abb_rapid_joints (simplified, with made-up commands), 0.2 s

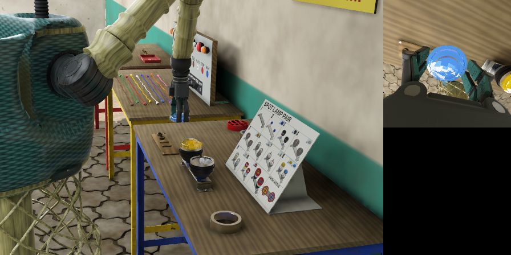R joints 135 3 30 113 -44 -34 85, 640 5 143, 1 1 -100, -44 -90 -1, 83. Torso joints 715. Base. Camera -684 -1515 751, 64 70 -31, 74 -67 3
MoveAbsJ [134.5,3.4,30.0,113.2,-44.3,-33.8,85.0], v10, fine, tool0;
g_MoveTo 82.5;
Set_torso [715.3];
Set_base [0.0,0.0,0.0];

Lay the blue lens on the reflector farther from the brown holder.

MoveAbsJ [137.9,7.1,26.4,119.6,-46.4,-31.6,84.0], v400, fine, tool0;
g_MoveTo 78.7;
